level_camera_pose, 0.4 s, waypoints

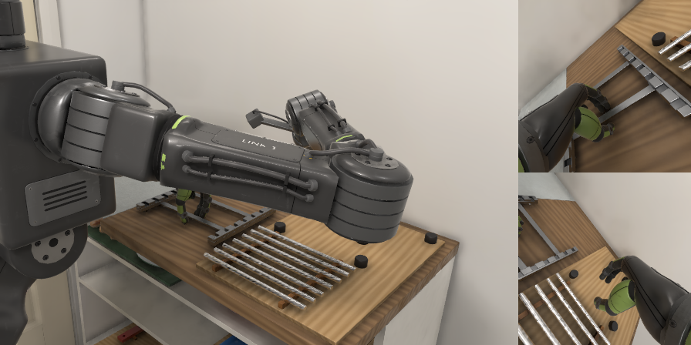R 110 400 901, 0 100 0, 31 0 95, 36, tips 15 21 124, 24 72 125, 7 73 125, -10 40 66, -22 39 60. L -132 510 1006, 0 100 -1, -62 -1 -78, 29, tips 15 -24 124, 24 -69 125, 7 -69 125, -10 -40 66, -21 -39 59. Base. Camera 524, 1 37 93, 100 -4 0
R527600475500600500531500595036t500500500i500500500m500500500r500500500l500500500 L467627501500600499438499422029t500500500i500500500m500500500r500500500l500500500 B500500500

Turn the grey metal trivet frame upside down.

R527600475500600500531500595037m500499500 L467628501499600499438499422020t500495500i500504500m500504500
